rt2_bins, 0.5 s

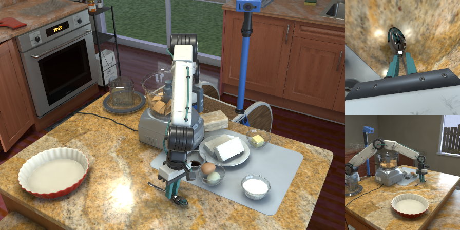R 866 411 938, 16 -6 -98, 98 -6 17, 19. Camera 1534 1024 1858, -62 -56 -55, -65 76 -3

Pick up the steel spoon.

0 127 130 128 128 128 128 255
